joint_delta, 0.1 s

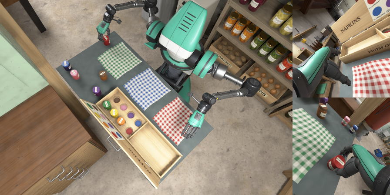R joints 113 146 -79 125 104 -67 -16, 269 -547 63, 1 0 -100, 99 -10 1, 42, tips 15 17 124, 24 75 126, 6 72 125, -10 40 61, -21 40 55. L joints 70 99 -32 133 67 -60 51, 522 328 155, 35 2 -94, -94 -7 -35, 96, tips 15 12 123, 21 -106 124, 4 -106 125, -13 -107 122, -28 -104 102. Torso joints 113. Base. Camera 902 237 1264, -33 -18 -93, -59 81 5

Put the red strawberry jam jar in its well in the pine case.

R500499502500501499501486t501518497i499489498m500492498r500500498l500501499 B500500500
